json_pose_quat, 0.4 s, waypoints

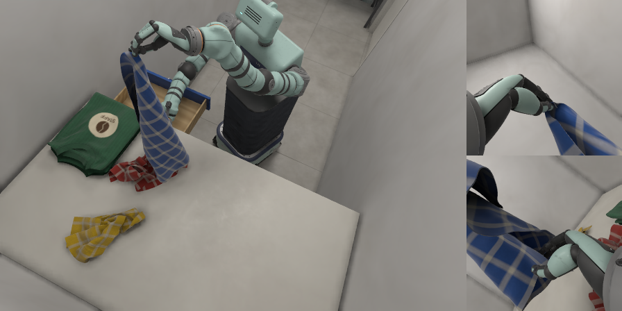R 736 125 1016, 12 96 25, 99 -12 0, 22, tips 13 21 104, 17 56 105, 4 55 105. L 744 139 1474, 92 -17 -35, -34 6 -94, 0, tips 13 -35 105, 17 -42 105, 4 -40 104. Base. Camera 910 601 1898, -36 -28 -89, -76 65 10
{"right": {"position": [0.736, 0.125, 1.016], "rotation": [0.523, -0.459, -0.408, -0.591], "gripper": 0.022, "thumb": [0.013, 0.021, 0.104], "index": [0.017, 0.056, 0.105], "middle": [0.004, 0.055, 0.105]}, "left": {"position": [0.744, 0.139, 1.474], "rotation": [0.366, -0.527, 0.628, -0.440], "gripper": 0.000, "thumb": [0.013, -0.035, 0.105], "index": [0.017, -0.042, 0.105], "middle": [0.004, -0.040, 0.104]}, "base": [0.000, 0.000, 0.000]}

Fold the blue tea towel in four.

{"right": {"gripper": 0.011, "thumb": [0.013, 0.027, 0.104], "index": [0.017, 0.049, 0.105], "middle": [0.004, 0.049, 0.105]}, "left": {"rotation": [0.369, -0.527, 0.629, -0.436], "thumb": [0.019, -0.073, 0.080], "index": [0.016, -0.020, 0.091], "middle": [0.004, -0.029, 0.097]}}
